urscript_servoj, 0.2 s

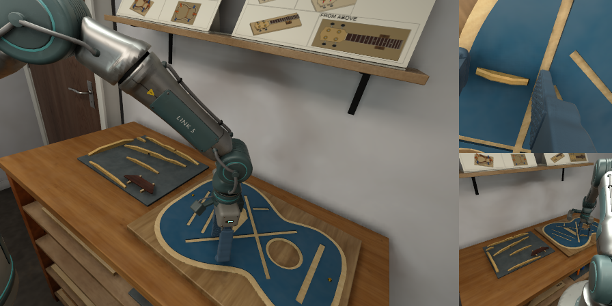R joints 49 51 80 7 49 -6, 479 -475 53, 7 6 -100, 72 68 9, 62. Torso joints 273. Base. Camera 73 -671 548, 79 39 -47, 51 -85 14
servoj([0.8470, 0.8973, 1.3965, 0.1193, 0.8476, -0.1130])
rq_move(79)
set_torso([0.273])
set_base([0.000, 0.000, 0.0000])

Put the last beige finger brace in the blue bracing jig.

servoj([0.8002, 0.8561, 1.4491, 0.1202, 0.8373, -0.1114])
